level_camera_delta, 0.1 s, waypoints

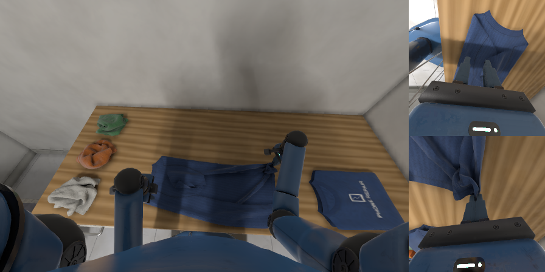R 364 763 379, 0 100 5, -26 -5 96, 3. L -216 685 206, 0 99 15, 5 -15 99, 32. Base. Head 3 54. Camera 1651, 0 81 58, 100 0 0

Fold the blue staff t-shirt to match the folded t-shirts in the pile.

R502502508500510501499 L500500500 B500500500 E500500
